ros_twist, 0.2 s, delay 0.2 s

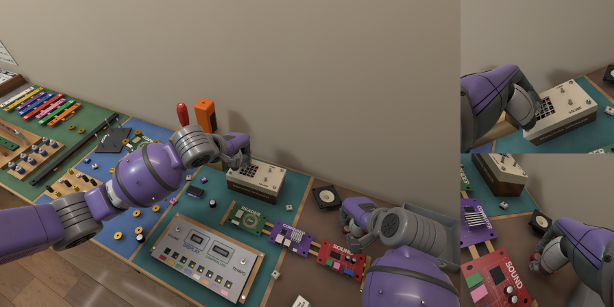R 553 -278 16, 1 0 -100, 85 52 0, 9, tips 15 31 124, 15 64 125, 6 45 62, -11 43 56. L 588 4 90, 13 -22 -97, -99 -3 -13, 0, tips 21 -44 80, 16 -53 126, 6 -44 75, -10 -40 67. Base. Camera 182 -198 630, 58 36 -74, 45 -89 -7

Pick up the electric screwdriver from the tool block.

right_twist: {linear: {x: 0.000, y: 0.000, z: 0.000}, angular: {x: 0.00, y: 0.00, z: 0.00}}
right_gripper: {position: 0.018}
right_thumb: {thumb_x: 0.000, thumb_y: 0.000, thumb_z: 0.000}
right_index: {index_x: 0.000, index_y: -0.006, index_z: 0.000}
right_middle: {middle_x: 0.000, middle_y: -0.001, middle_z: 0.024}
right_ring: {ring_x: 0.005, ring_y: 0.002, ring_z: 0.009}
left_twist: {linear: {x: -0.005, y: 0.007, z: 0.063}, angular: {x: 0.00, y: 0.00, z: 0.00}}
left_gripper: {position: 0.000}
left_thumb: {thumb_x: 0.000, thumb_y: 0.000, thumb_z: 0.000}
left_index: {index_x: 0.000, index_y: 0.005, index_z: 0.000}
left_middle: {middle_x: 0.000, middle_y: 0.000, middle_z: 0.000}
left_ring: {ring_x: 0.000, ring_y: 0.000, ring_z: 0.000}
cmd_vel: {linear: {x: 0.000, y: 0.000}, angular: {z: 0.00}}
